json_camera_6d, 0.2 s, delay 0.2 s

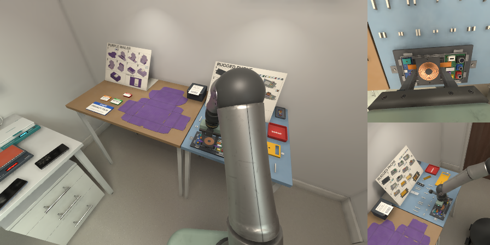R 138 95 834, 1 72 70, 93 26 -27, 59. Base. Camera 690, 0 -71 -70
{"arm": {"position": [0.138, 0.095, 0.834], "rotation": [0.376, -0.648, 0.663, 0.926, 0.258, -0.274], "gripper": 0.059}, "base": [0.000, 0.000, 0.000]}

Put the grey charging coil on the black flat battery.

{"arm": {"position": [0.138, 0.095, 0.837], "rotation": [0.394, -0.643, 0.657, 0.919, 0.269, -0.288], "gripper": 0.051}, "base": [0.000, 0.000, 0.000]}
